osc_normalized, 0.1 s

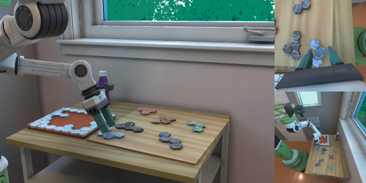R 569 -94 53, -4 -43 -90, -100 9 0, 52. Base. Camera -498 -452 496, 94 22 -27, 22 -98 -2

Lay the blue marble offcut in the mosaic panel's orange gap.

[0.000, -0.002, -0.040, 0.000, 0.000, 0.000, -0.11, 0.000, 0.000, 0.000]
